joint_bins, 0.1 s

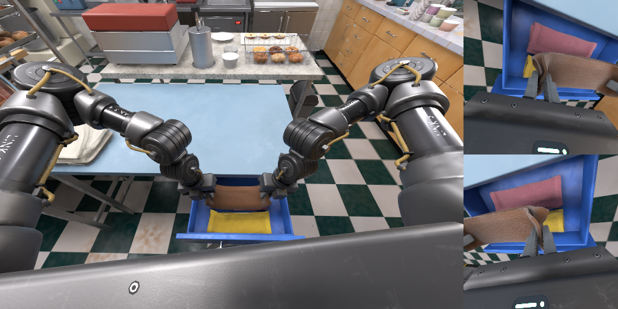R joints 92 28 -113 144 -62 -22 24, 317 -151 878, 1 22 -98, -8 -97 -22, 11. L joints 93 13 -111 132 -60 -15 19, 337 57 880, -2 -22 -98, -9 -97 22, 13. Torso joints 736. Base. Head -6 54. Camera 123 -8 1421, 58 -6 -81, -10 -100 0

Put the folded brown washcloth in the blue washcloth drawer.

144 114 93 129 163 119 125 14 126 125 127 130 127 123 132 17 127 128 128 128 128 128
